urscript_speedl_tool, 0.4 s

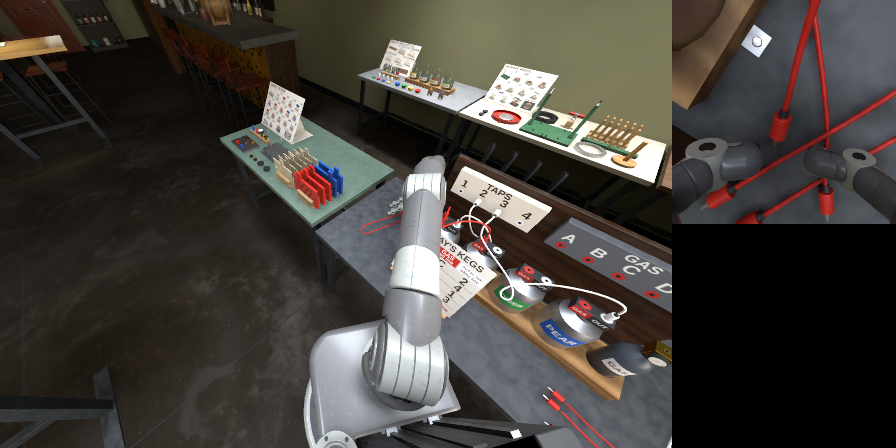R 389 837 742, -2 100 -8, -97 0 26, 28, tips 0 -27 158, 30 125 157, 0 24 160, -30 123 158. Base. Camera 1668, 0 77 64, 100 0 0

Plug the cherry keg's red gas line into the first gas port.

speedl(in_tool([-0.001, -0.002, 0.023, 0.00, 0.00, 0.00]), a=5)
rq_move(207)
set_thumb([0.000, 0.000, 0.000])
set_index([0.000, 0.000, 0.000])
set_middle([0.000, 0.000, 0.000])
set_ring([0.000, 0.000, 0.000])
set_base([0.000, 0.000, 0.000])
